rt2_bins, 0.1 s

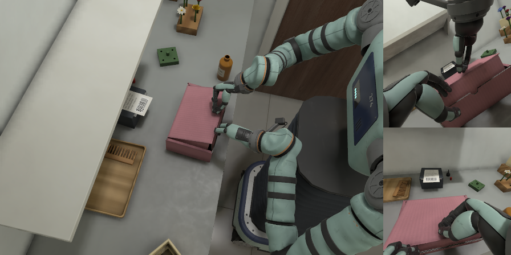R 436 -36 133, 14 58 -81, 75 -59 -29, 0, tips 12 33 104, 18 40 105, 4 40 104. L 388 26 112, 30 -30 -91, -95 3 -32, 33, tips 12 -16 104, 18 -62 105, 3 -61 105. Base. Camera 444 496 982, 5 -47 -88, -98 -21 5

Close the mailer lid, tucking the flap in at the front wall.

0 128 128 119 128 128 128 255 128 128 128 128 128 128 128 128 128 133 136 131 129 121 127 150 128 128 128 128 128 128 128 128 128 128 128 128
